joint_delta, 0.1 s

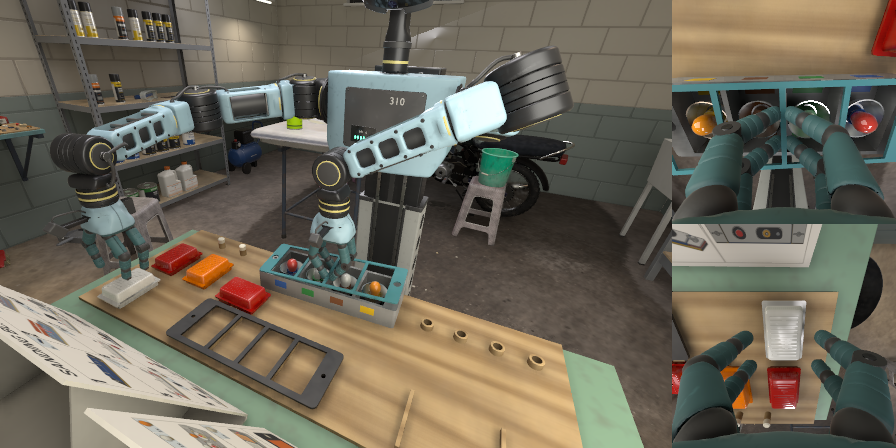R joints 83 45 -90 59 -92 84 -77, 586 -367 84, 0 0 -100, 1 -100 0, 63, tips 19 -40 131, 19 40 131, -19 40 131, -19 -40 131. L joints 107 13 -120 106 -79 61 -2, 383 6 70, 0 0 -100, 3 -100 0, 1, tips 19 7 131, 19 -10 131, -19 -7 131, -19 8 131. Torso joints 726. Base. Camera 878 236 464, -81 -37 -47, -43 90 4

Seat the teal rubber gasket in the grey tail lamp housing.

R500500500501500500500501t500500500i500500500m500500500r500500500 L509505509505509510498499t500492496i500514494m500513494r500487493 B500500500
